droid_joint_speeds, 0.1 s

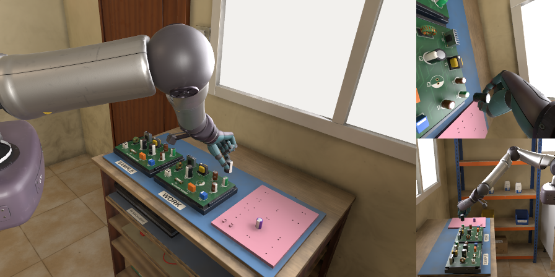R joints 25 78 54 94 37 -35 -130, 654 127 928, 39 -33 -86, 64 76 0, 11, tips 15 28 124, 15 63 125, 6 45 63, -10 42 56, -22 42 51. Torso joints 832. Camera 215 -527 1407, 43 78 -45, 89 -46 6

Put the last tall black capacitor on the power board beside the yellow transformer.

[-0.12, 0.14, 0.07, 0.42, -0.28, -0.55, 0.34, 1.00, 0.000, 0.000, 0.000, 0.000, 0.000, 0.000, 0.000, 0.000, 0.000, 0.000, 0.000, 0.000, 0.000, 0.000, 0.000, -0.001]
